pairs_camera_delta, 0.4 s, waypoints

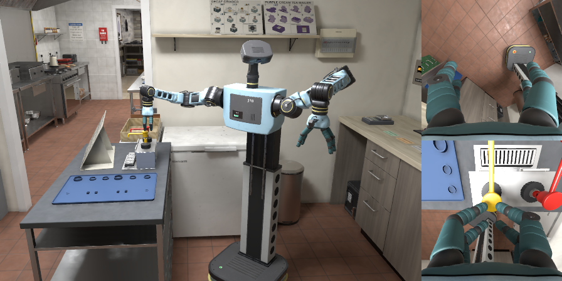R -373 -74 2073, -4 95 31, -11 -31 94, 12, tips 18 -14 130, 19 14 130, -19 14 130, -19 -14 130. L 423 23 1397, -1 95 31, -80 -19 57, 112, tips 19 66 131, 19 -66 131, -19 -66 131, -19 66 131. Base. Camera 820, 1 -95 -31

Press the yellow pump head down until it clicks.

R: position x=+0 y=+2 z=+1 grip=-12 thumb thumb_x=+0 thumb_y=+0 thumb_z=+0 index index_x=+0 index_y=+0 index_z=+1 middle middle_x=+0 middle_y=+0 middle_z=+1 ring ring_x=+0 ring_y=+0 ring_z=+1 | L: position x=+0 y=+0 z=+0 rotation rx=-0.1 ry=+0.0 rz=+0.0 | base forward=+0 left=+0 turn_left=+0.0
